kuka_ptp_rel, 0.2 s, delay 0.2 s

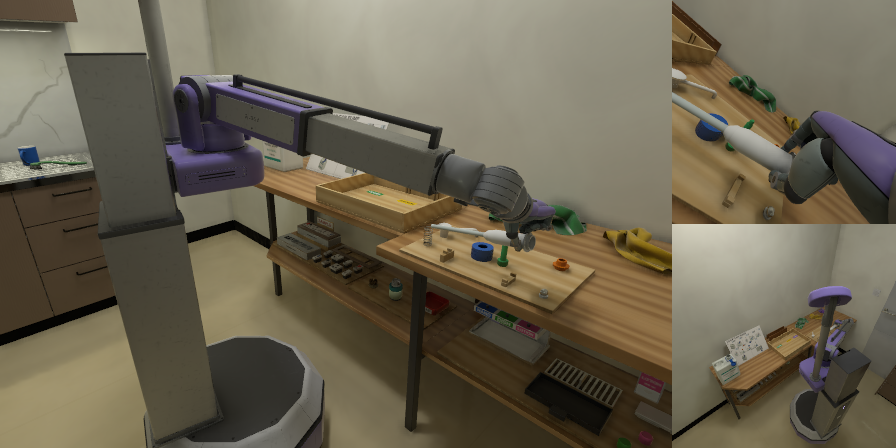R joints 65 80 273 58 -74 -92, 530 -621 903, 33 7 -94, 92 21 34, 8, tips 15 26 122, 15 66 123, 7 32 74, -8 28 67, -16 30 58. Torso joints 686. Base. Camera -176 -1100 1254, 44 82 -37, 88 -48 -2

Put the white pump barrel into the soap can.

GRIP(0.0)
